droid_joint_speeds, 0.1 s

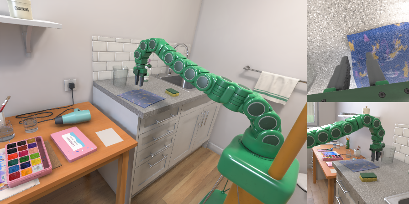R joints -27 26 11 -3 -5 38 -97, 870 130 966, 0 -1 -100, -99 -17 0, 33. Camera 0 903 1340, 62 -68 -40, -69 -71 13

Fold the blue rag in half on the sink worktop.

[0.05, -0.01, -0.03, 0.01, 0.01, -0.01, 0.00, 0.65]
